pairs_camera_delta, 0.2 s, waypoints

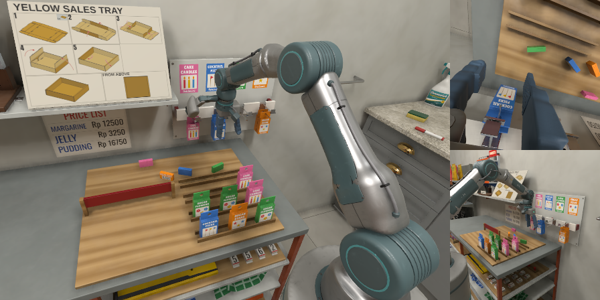R -18 -64 1040, -11 75 65, -93 15 -33, 68. Base. Camera 1507, 7 -82 -57

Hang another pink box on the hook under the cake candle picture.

position x=+2 y=+0 z=+1 rotation rx=-0.2 ry=-0.2 rz=+0.3 | base forward=-18 left=-100 turn_left=+0.0
